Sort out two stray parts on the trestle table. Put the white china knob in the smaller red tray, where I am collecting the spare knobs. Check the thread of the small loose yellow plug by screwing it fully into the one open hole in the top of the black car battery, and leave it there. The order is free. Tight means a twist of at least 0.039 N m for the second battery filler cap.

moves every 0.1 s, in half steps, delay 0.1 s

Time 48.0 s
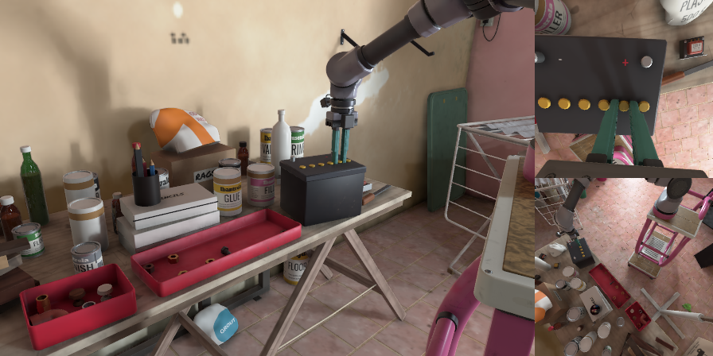C520 R554589534500600500598500518016e607474471

R500496497500612500500e479486498
R500496497500614500500e490496498
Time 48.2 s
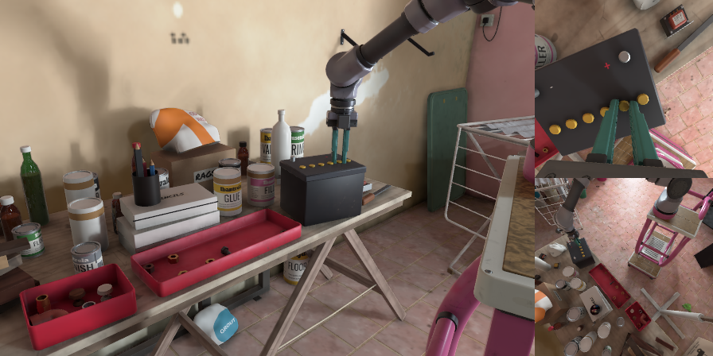C520 R554589534500600500595500469016e605472470

R500496497500614500500e496500501
R500496497500610500500e497500500
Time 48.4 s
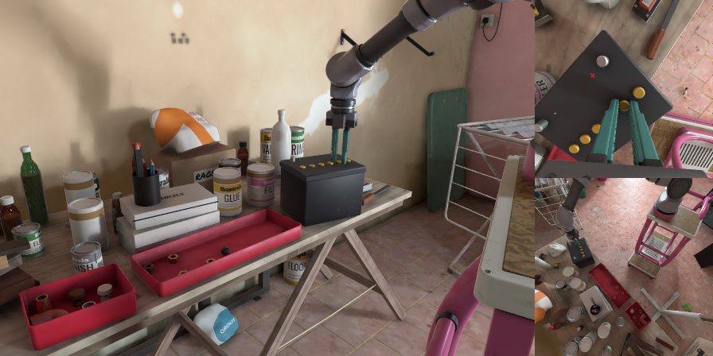C520 R554589534500600500581500442016e604471470

R500496497500592500500e497500500
R500496497500572500500e501504501
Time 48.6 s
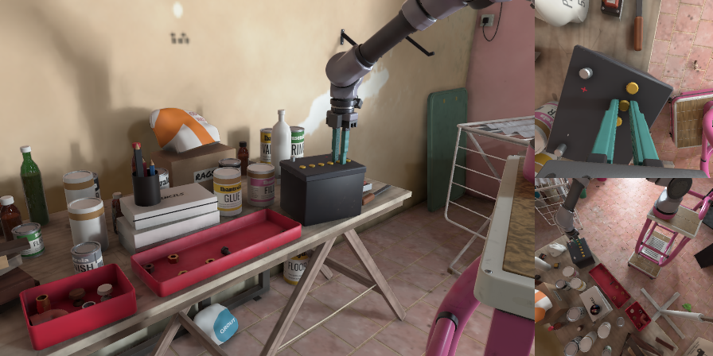C520 R554589534500600500554500416016e604471470

R500496497500552500500e500504500
R501496499500536500505
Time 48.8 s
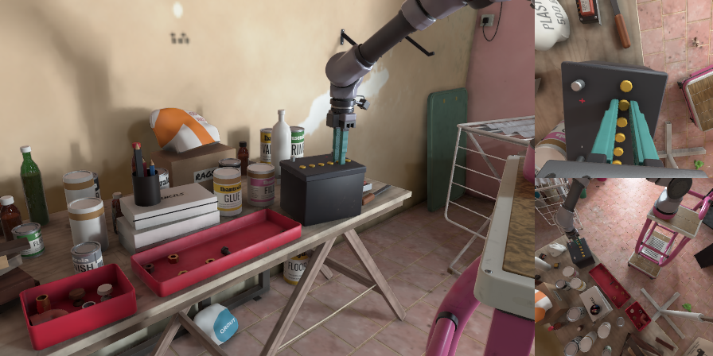C520 R553589534500600500534500406017e604471470

R501496499500520500500
hold
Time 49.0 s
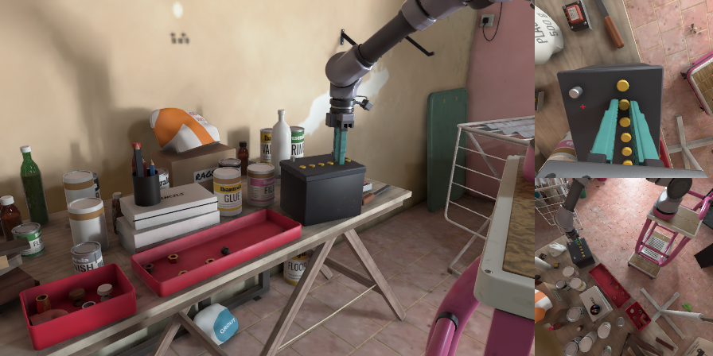C520 R553589534500600500525500403016e604471470

hold
hold
